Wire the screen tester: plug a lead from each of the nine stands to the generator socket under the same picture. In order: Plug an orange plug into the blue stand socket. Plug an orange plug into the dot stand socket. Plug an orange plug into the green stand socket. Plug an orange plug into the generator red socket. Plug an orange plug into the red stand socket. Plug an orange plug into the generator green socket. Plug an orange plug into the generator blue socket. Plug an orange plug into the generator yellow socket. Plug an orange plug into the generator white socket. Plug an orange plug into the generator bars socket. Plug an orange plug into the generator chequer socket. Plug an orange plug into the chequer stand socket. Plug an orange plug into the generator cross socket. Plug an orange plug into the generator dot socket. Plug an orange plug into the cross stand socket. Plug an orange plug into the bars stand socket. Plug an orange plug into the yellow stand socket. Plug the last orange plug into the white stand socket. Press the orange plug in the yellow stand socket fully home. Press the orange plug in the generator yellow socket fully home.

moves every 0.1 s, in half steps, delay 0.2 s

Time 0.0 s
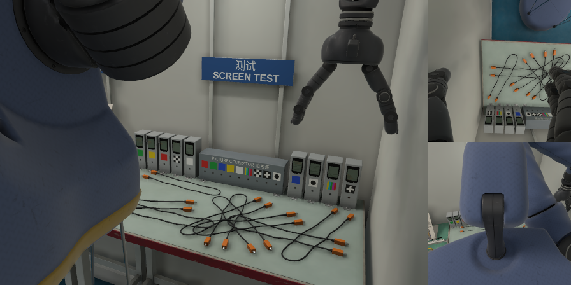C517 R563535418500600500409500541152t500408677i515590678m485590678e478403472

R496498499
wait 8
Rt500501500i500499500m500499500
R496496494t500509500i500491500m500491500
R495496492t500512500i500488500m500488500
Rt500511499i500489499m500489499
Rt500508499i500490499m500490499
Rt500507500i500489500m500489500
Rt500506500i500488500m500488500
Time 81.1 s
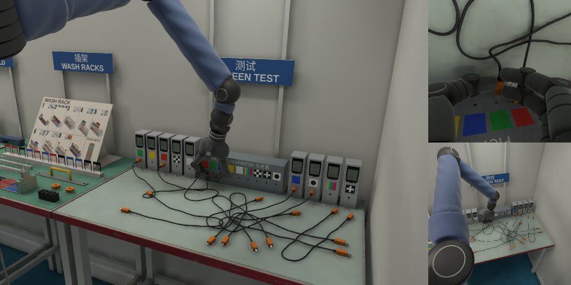C517 R492623544482596521408476532004t500485659i515510659m485514660e441453533

R505496510
R505496508
R504494508500498500500
R504494508
R503496510
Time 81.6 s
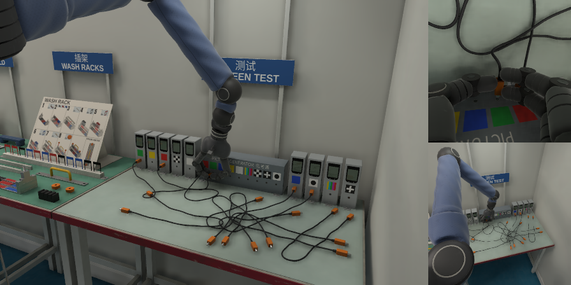C517 R493623546482596520409476532004t500485659i515510659m485514660e442453533

R504496512
R504496512
R505498515500500500500
R505498515
R505496517
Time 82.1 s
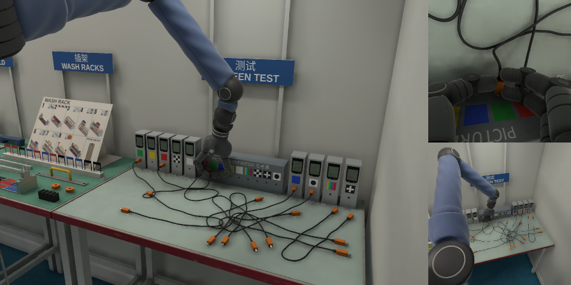C517 R494623548481596519408476532004t500485659i515510659m485514660e442454533

hold
R503498510
hold
R503496510
hold
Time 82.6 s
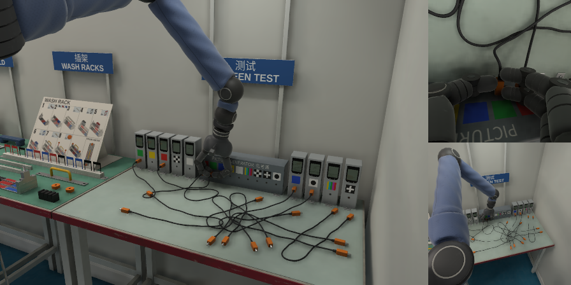C517 R495623549481596519408476532004t500485659i515510659m485514660e442454533

hold
R501496504
R498496499
R497498497
R498498495
R498496495
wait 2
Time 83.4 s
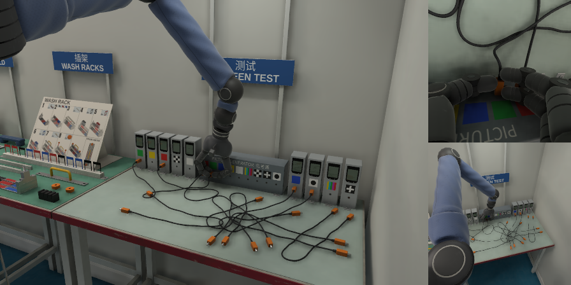C517 R495623549481596520408476532004t500485659i515510659m485514660e442454534

Rm500483491
Rt500513491i500492495m500489494
Rt500501497i500503499m500499498
Rt500493500i500511501m500507500
Rt500491500i500512501m500508500
Rt500491501i500510502m500508501
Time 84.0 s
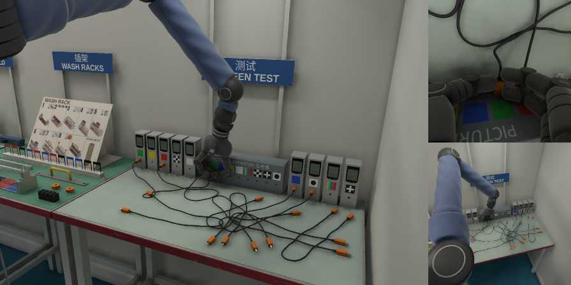C517 R494623549481596519408476532008t500484658i515513659m485515659e442454533

Rt500496500i500504500m500504500
Rt500499500i500501500m500501500
R497494497t500501500
R500482489501504498500
R504466476499508497500
R521454459497518497500
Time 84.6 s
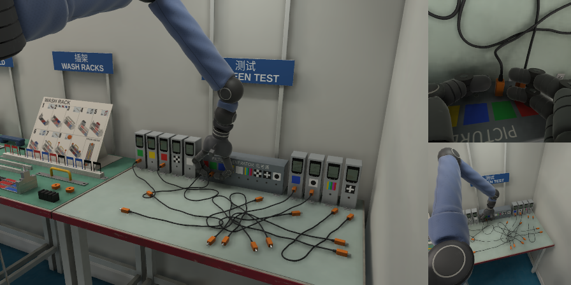C517 R494623548481596519408476532023t500476659i515522660m485522660e442454533

R544454444496530494500
R567466433493538491500e532476477
R584480426491542490500e542490477
R591494424493544491500e548506479
R594506428493544489500
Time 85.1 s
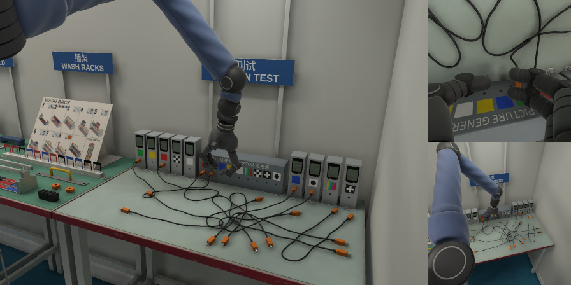C517 R506613535491598519418482555023t500477659i515522660m485522660e446444528

R587518436493540489500
R578526443493536491500
R561534456494524494500
R543538469
R524536481499502497500
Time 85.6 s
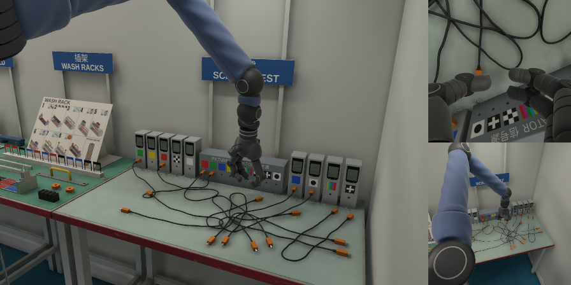C517 R531618518505599513443492582023t500477659i515522660m485522660e458450524

R510528491
R502514494501500498500
hold
hold
hold
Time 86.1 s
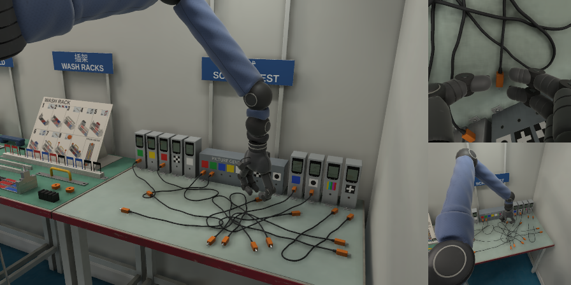C517 R536627514506599512445493583023t500477659i515522660m485522660e463456523

hold
hold
R498496499
R498496499
R498496499
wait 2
R497508501t500505500i500495500m500495500
R497520503
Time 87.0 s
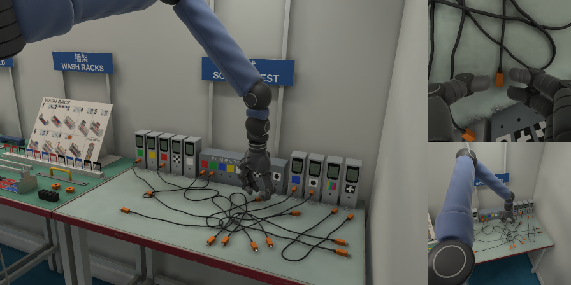C517 R536626514506599512445493583023t500477659i515522660m485522660e462456523

R497524501i500495500m500495500
R498520499t500503500i500495500m500495500
R499510497t500503500i500495500m500495500
R499502497t500503500i500495500m500495500
Rt500498500i500495500m500501500
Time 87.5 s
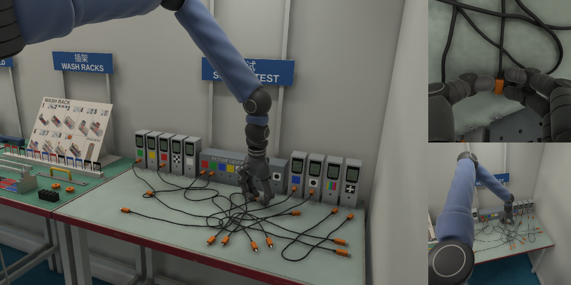C517 R536632515506599512445493583010t500483659i515514660m485515660e464461524

Ri500495500m500501500
Ri500495500
Rt500508496i500495497m500494497
Rt500515492i500491494m500488494
Rt500520488i500487491m500483491
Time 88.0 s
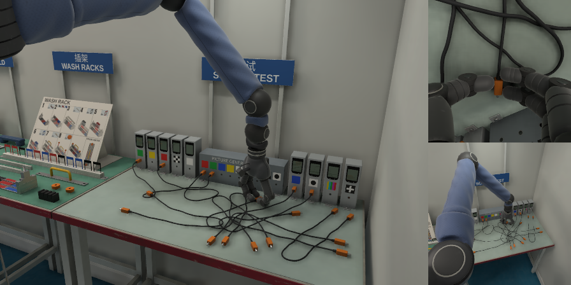C517 R536632515506599512445493583008t500482658i515509660m485515660e464461524

hold
Rt500519489i500486492
Rt500519488
Rm500484492
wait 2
R496480499
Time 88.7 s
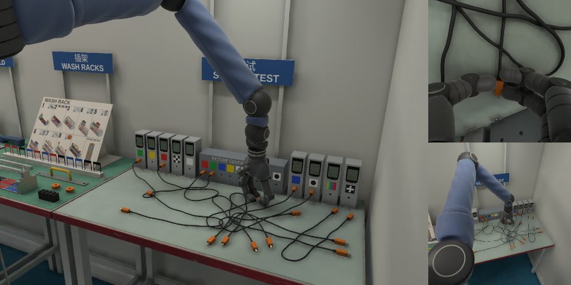C517 R536632515506599512445493583004t500484658i515509659m485513659e464461524

R492462499502498501500
R475442504504488501500
R457430508504476506500
R430428517507464509500
R409440529509458510500
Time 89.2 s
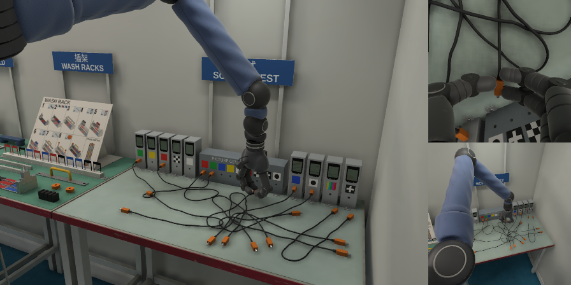C517 R531622516504599515438491578004t500484658i515509659m485513660e459452524

R397464539509456512500
R395486549509456512500
R411510557507460511500
R433526563507464511500e498532512
R459536560505476508500e509540510
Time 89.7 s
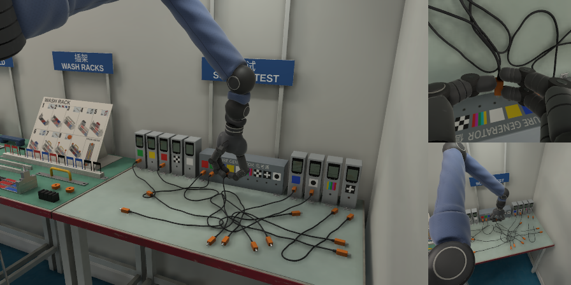C517 R505614528488597520414480547004t500484658i515509659m485513660e448446528

R484538550503488503500e512544509
R497530537
R502520524
R502508511
R499500502
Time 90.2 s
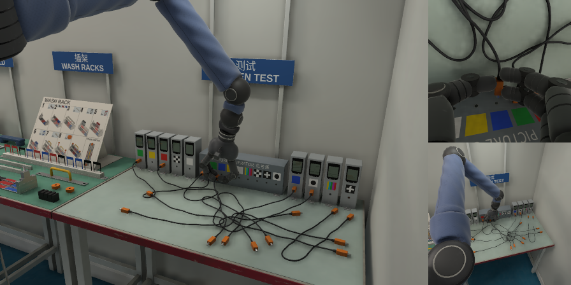C517 R500624541482596520410476536004t500484658i515509659m485513660e448454531

hold
hold
R501496503499500502500
R504496508497498501500
R505496510496498501500
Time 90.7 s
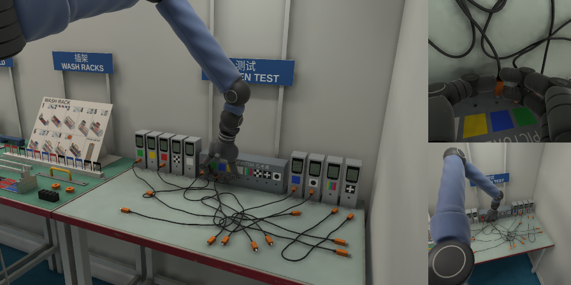C517 R501624542482596521410475536004t500484658i515509659m485513660e449454530

R503496510497498501500
R503496510
R504496508
R502496507
R503498510
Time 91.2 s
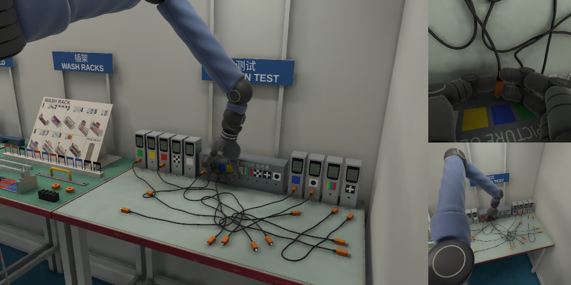C517 R502624545481596519410475535004t500484659i515509659m485513660e449455531

R504498512
R505496515
R505496515
hold
R503498514
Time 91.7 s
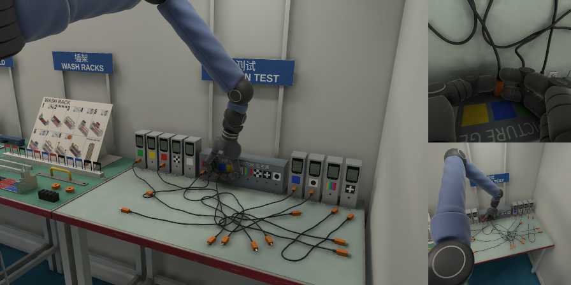C517 R503624546481596518410475535004t500484658i515509659m485513660e449456531

hold
hold
R502498505
R498498499
R497498497
R498496495
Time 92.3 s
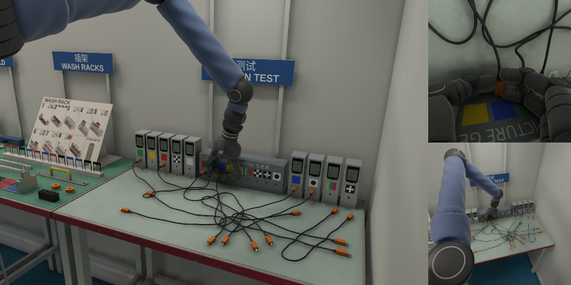C517 R503624546481596519410475535004t500484658i515509659m485513660e449456531

hold
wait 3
R496496492
hold
hold
R499496497
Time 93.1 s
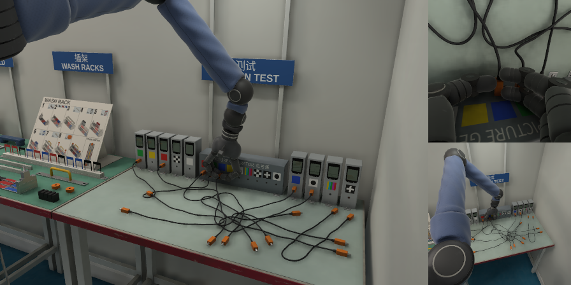C517 R502624546481596519410475535004t500484659i515508659m485513660e449455531

hold
hold
hold
R499496497
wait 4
Rt500517489i500488493m500485492
Rt500508494i500498497m500494496
Rt500497498i500509500m500505499
Rt500493500i500513501m500508500
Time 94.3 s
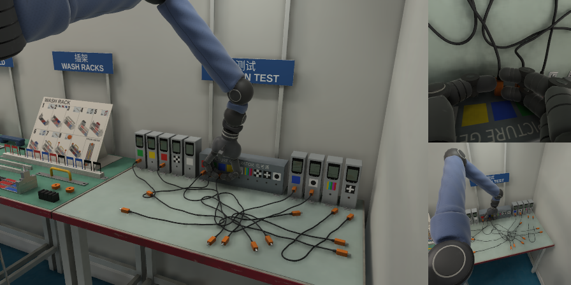C517 R503624546481596519410475535004t500484659i515508659m485513660e449455531

Rt500492501i500513502m500508501
Ri500507501m500507501
Rt500498500m500502500
hold
R494488494500498500500m500499500
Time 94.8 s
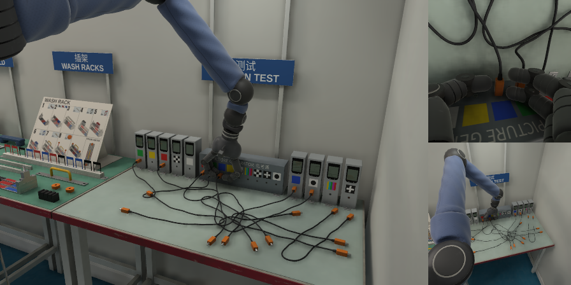C517 R503624546481596519410475535023t500476659i515522660m485522660e449455531

R485474484501494498500
R469460474501480496500
R449450465502460494500
R428450459502442494500
R409456457503432492500
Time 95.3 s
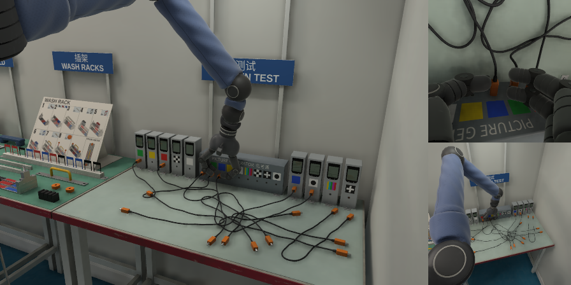C517 R498618542481597517406477525023t500476658i515522660m485522660e441450533

R397468454503426491500
R389478454503424491500e384504533
R388486455502426490500e382510527
R387492459503426492500
R389500460503428492500
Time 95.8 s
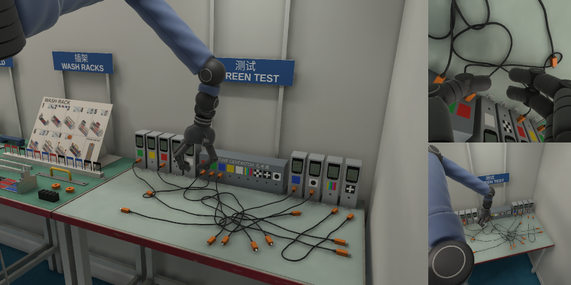C517 R473609530482598508409486461023t500476658i515522660m485522660e409448541

R398508463503434492500
R412514468500452494500
R429518472499478497500e439522504
R450524480
R472524490
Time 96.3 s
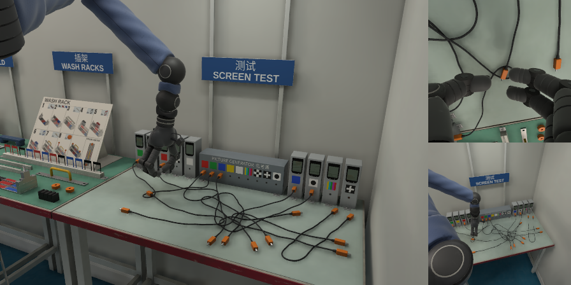C517 R446611520487599501443493418023t500476658i515522660m485522660e380453544

R483518494
hold
R497498497
hold
hold
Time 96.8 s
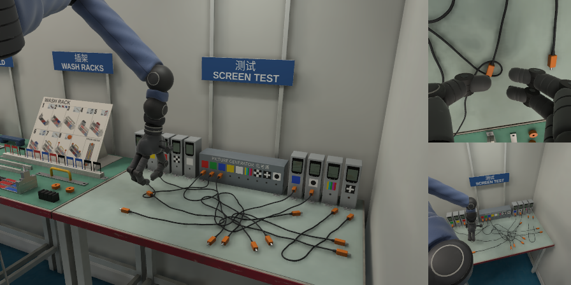C517 R440616518486599501443493418023t500476658i515522660m485522660e378456545

hold
hold
R500498500
hold
R501498498
hold
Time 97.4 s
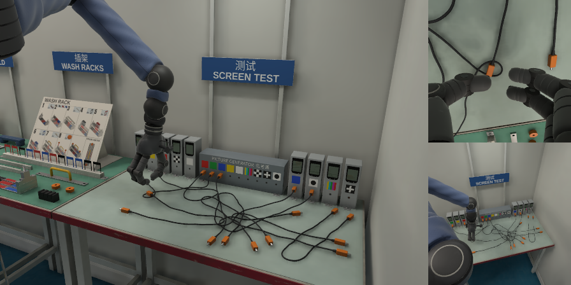C517 R440616518486599501443493418023t500476658i515522660m485522660e378457545

hold
R499510502503510499500
R498524506506518496500
R498534510506524496500e488550510
R498534512506526496500e471568511
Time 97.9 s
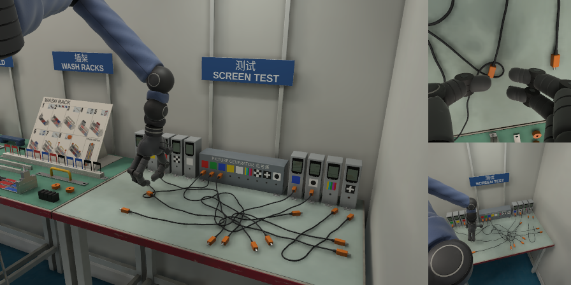C517 R441619519488599503438495422023t500476658i515522660m485522660e379459545

R497530508506522496500e476558508
R499522504506516496500e494534504
R499510502505510498500
hold
hold
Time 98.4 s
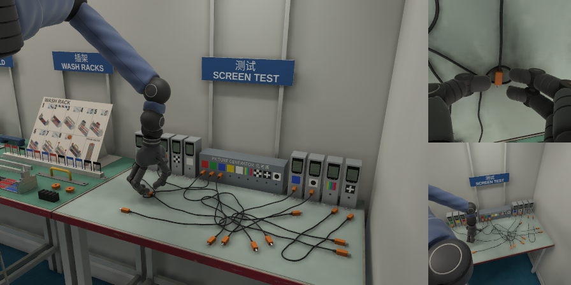C517 R441627522492599509425500434023t500476658i515522660m485522660e374469547

hold
hold
hold
R499506497t500505500i500495500m500495500
R499514497498500499500
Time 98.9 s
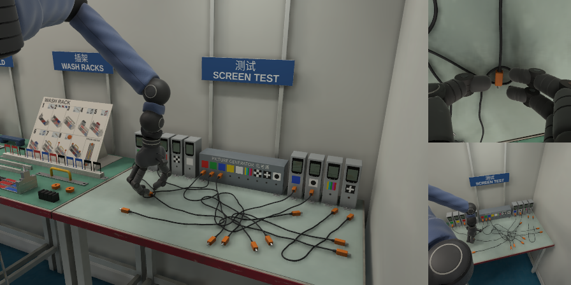C517 R441627522492599510425500434023t500476658i515522660m485522660e374469547

R499514497i500495500m500495500
R498510499t500503500i500495500m500495500
R498506499t500503500i500495500m500495500
R499502497i500495500m500495500
Rt500503500i500495500m500495500
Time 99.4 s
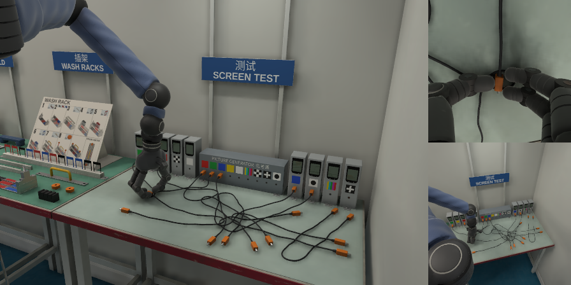C517 R441631522492599509425500434010t500482658i515515660m485514660e374473547

R499498497t500499500i500495500m500501500
Ri500495500
Rt500502499i500500499m500498499
Rt500504498i500499498m500496498
Rt500505498
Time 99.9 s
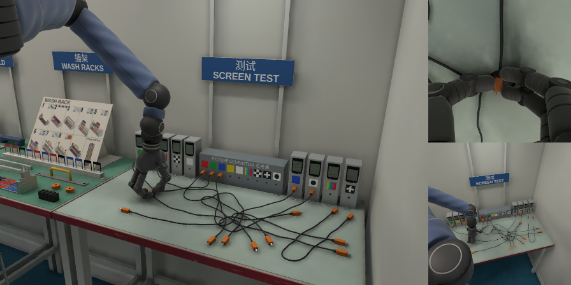C517 R441631522492599509425500434007t500482658i515510661m485513660e374473547

Ri500497498
Rm500496499
hold
hold
R496486494498496499500t500504498i500496498
R491474490498490499500
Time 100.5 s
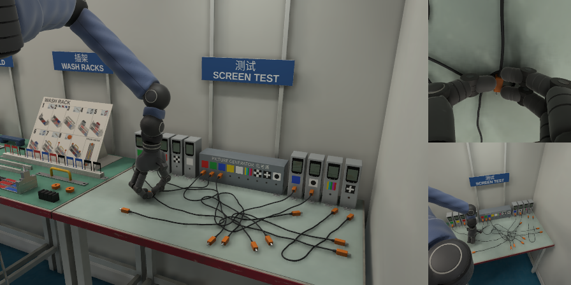C517 R441631522492599509425500434005t500484658i515511660m485512660e374473547

R480472480497480501500t500505498m500495497
R469480468497470503500m500494497
R465488462496464505500i500499500m500493497
R463496461496464505500t500505498i500498500m500492496
R468506465496468505500
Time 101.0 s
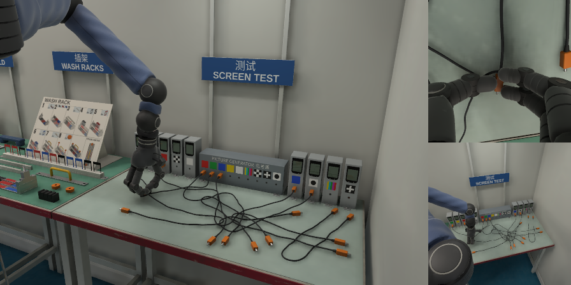C517 R435626515489599504440497420003t500485658i515507658m485513661e369471546

R474514472497472503500t500506497m500492496e493518502
R483518481497482501500e497524501
R491520490e499526502
hold
R499502497500500500500
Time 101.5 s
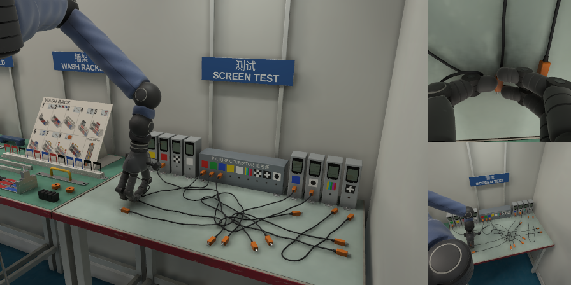C517 R429630509486599499458494409001t500485658i515505658m485513661e366476547

hold
hold
R499498497
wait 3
R499496497
hold
hold
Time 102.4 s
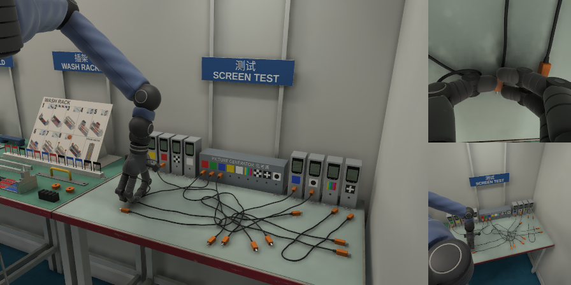C517 R429631509486599499459493409001t500485658i515505658m485513661e366476547

hold
Rt500506497
Rt500502498i500504501m500496497
Rt500496500i500511502m500504498
Rt500492500i500515502m500508499
Rt500491501i500514502m500509500
Rt500495501i500509501
